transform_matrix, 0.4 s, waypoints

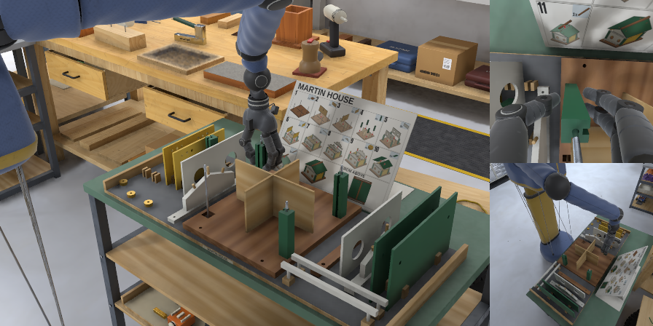R 835 -106 99, 0 -4 -100, 7 -100 4, 39, tips 0 -32 176, 15 30 178, -15 30 178. Base. Camera -245 -1243 968, 58 65 -49, 73 -68 -3
matrix: 0.997 0.074 -0.001 0.835 0.074 -0.996 -0.042 -0.106 -0.004 0.042 -0.999 0.099; gripper: 0.039; thumb: 0.000 -0.032 0.176; index: 0.015 0.030 0.178; middle: -0.015 0.030 0.178
base: 0.000 0.000 0.000

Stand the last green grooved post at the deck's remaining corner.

matrix: 0.997 0.074 -0.002 0.836 0.074 -0.996 -0.042 -0.105 -0.005 0.042 -0.999 0.249; gripper: 0.040; thumb: 0.000 -0.031 0.176; middle: -0.015 0.030 0.177
